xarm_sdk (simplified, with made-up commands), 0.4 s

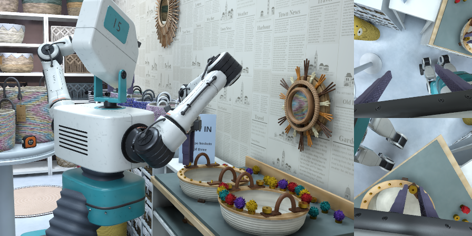R 389 -49 909, 0 1 -100, 92 38 0, 31. L 327 296 1156, 0 0 -100, 0 -100 0, 128. Base. Camera -646 -1027 1274, 70 70 -14, 71 -70 2
right.set_servo_cartesian([389.0, -48.6, 908.5, 179.9, -0.3, 112.4])
right.set_gripper_position(204)
left.set_servo_cartesian([326.7, 295.9, 1156.0, 180.0, 0.0, 0.0])
left.set_gripper_position(850)
base.move(0.0, 0.0, 0.0)

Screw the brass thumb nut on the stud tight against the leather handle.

right.set_servo_cartesian([388.9, -48.6, 917.3, 179.9, -0.3, 159.2])
left.set_servo_cartesian([326.8, 295.8, 1156.0, 180.0, 0.0, 0.0])
